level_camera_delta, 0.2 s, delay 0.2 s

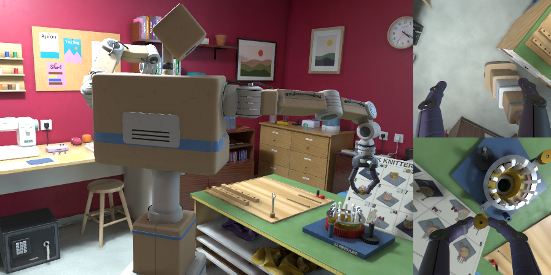R 614 435 1260, 0 100 1, -99 0 11, 20, tips 0 -21 145, 0 15 146. L -282 217 1664, 0 100 0, 96 0 -27, 126, tips 0 75 146, 0 -74 147. Base. Camera 1380, 0 19 98, 100 -2 0

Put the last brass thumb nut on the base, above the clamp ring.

R497546501499498501485t500515494i500479491 L500500500500500500500 B500500500
